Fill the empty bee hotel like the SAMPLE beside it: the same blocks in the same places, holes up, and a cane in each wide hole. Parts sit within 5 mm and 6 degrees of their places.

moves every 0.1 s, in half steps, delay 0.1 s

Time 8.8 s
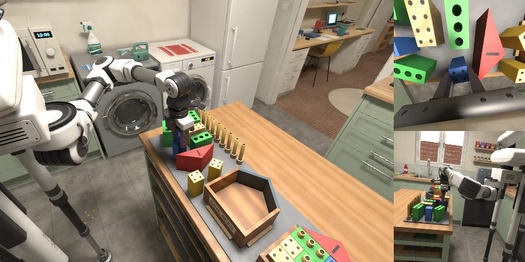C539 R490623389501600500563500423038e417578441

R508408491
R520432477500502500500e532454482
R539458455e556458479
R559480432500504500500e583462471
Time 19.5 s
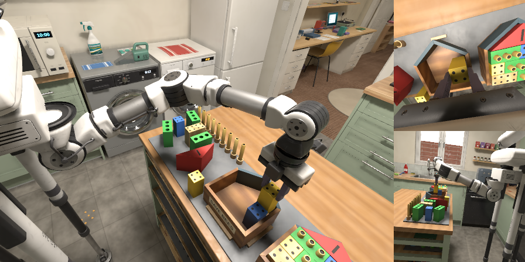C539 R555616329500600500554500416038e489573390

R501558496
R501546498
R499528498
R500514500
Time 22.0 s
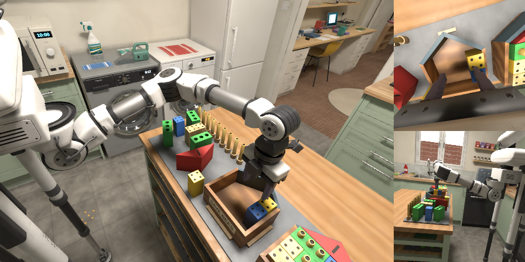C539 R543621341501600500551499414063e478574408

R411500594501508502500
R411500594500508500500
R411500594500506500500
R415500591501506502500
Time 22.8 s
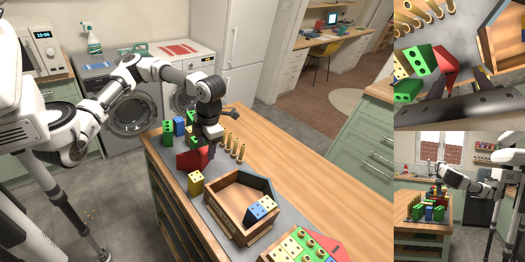C539 R510621375501600500543500410063e441576435

R488520514500502500500
R497522503
R500516500
R502508499
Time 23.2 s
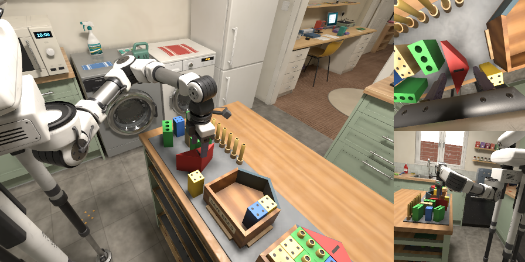C539 R508625378501600500542500409063e439579436

R500504500
hold
R500500500
hold
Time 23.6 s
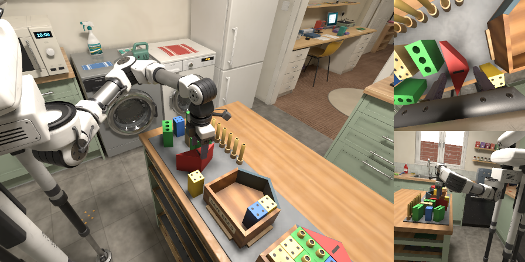C539 R508626378501600500542500409063e439579436

R500500500
R500508500
R499518498
R499526498
R500526500
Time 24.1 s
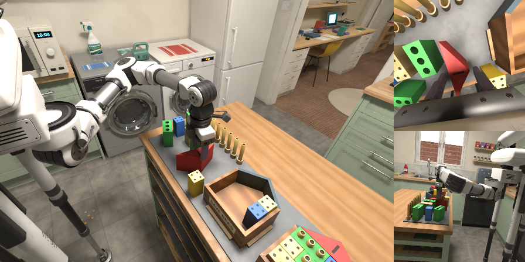C539 R508629377501600500542500409063e439580437

R500516500
R500506500
hold
hold
R500500500500500500477
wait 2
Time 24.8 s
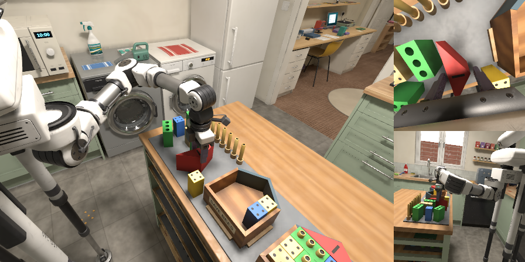C539 R508631378501600500542500409063e439581437

hold
hold
hold
R500488500
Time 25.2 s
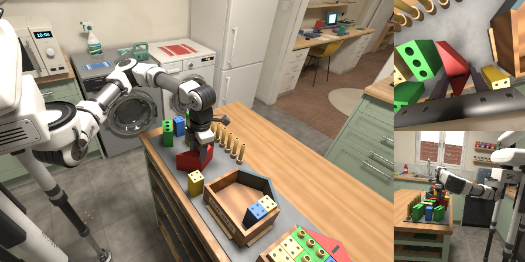C539 R508631378501600500542500409050e439581437

R500468500
R506436498500494500500
R515404493500486500500
R530390482501470502500
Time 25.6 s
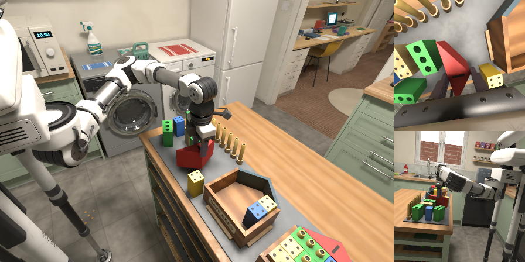C539 R509619377501600500546499411050e440576435

R549398468501452502500
R564424457500438500500
R572454455501430498500
R574480455501426498500e563470447
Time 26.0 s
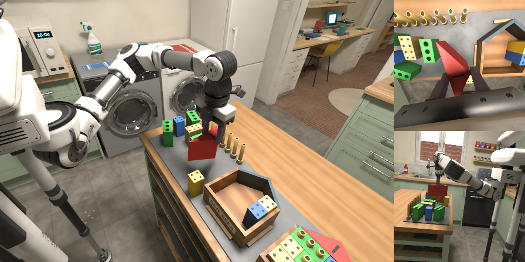C539 R521603370500600500577500436050e451562425

R576494454500426500500e570494449
R576500454500426500500e567496446
R574500455500426500500e567502444
R573500453501426498500e567510444
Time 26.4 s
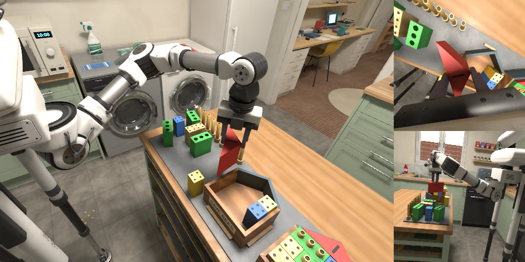C539 R536602360500600500598500483050e465561414

R573502453500426500500
R574502455500426500500
R570500456502428499500
R559500461501440498500
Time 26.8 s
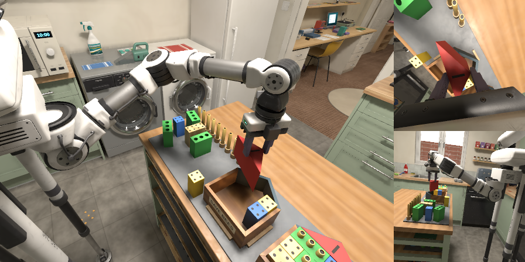C539 R551602351499600500594501533050e477561401

R546500471499456498500
R529506485499472498500
R513512494
R502516499500496500500
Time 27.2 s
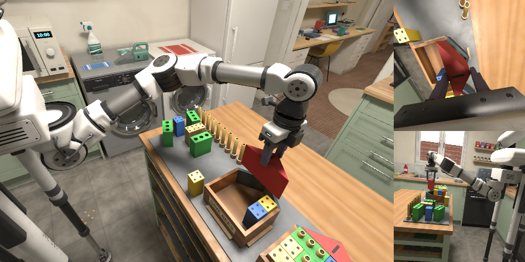C539 R558604347500600500584500554050e482562394

R500514500
R500508500
hold
hold
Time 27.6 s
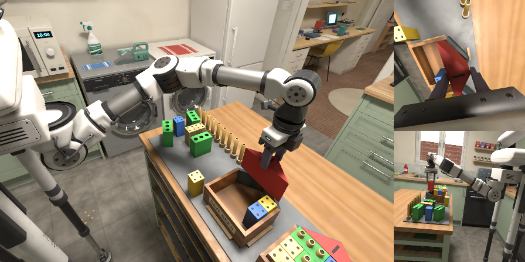C539 R558606347500600500584500554050e482563395

hold
R498510501
R498520499
R498524499
R498522499
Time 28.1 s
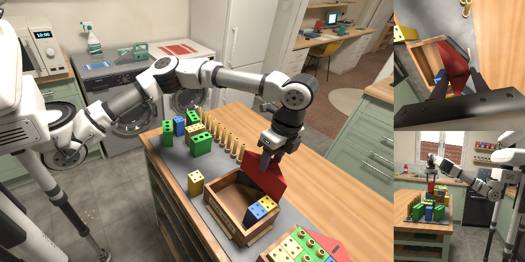C539 R557609347500600500584500554050e482564396

R496534499
R498548499
R500558500
R502562501
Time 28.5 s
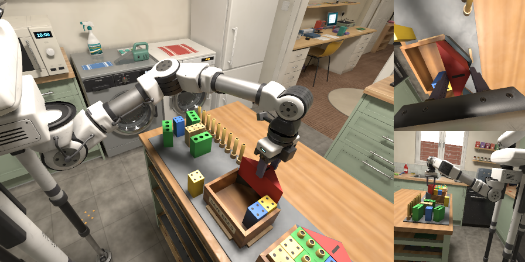C539 R557618347500600500584500554050e482568398

R502556501
R502544501
R501528502
R501514502
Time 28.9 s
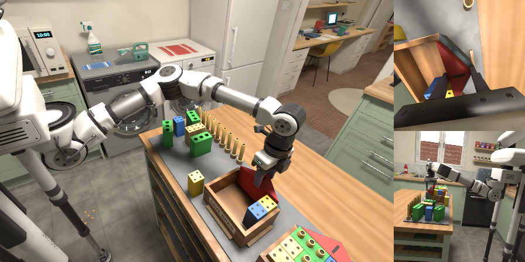C539 R558627347500600500584500554050e483572400

R500504500
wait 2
R500500500500500500510
R500500500500500500508
hold
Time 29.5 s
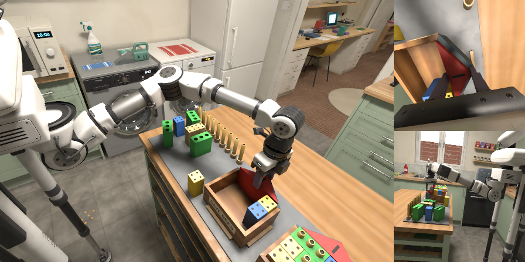C539 R558628347500600500584500554050e483572400

hold
hold
hold
R500490500
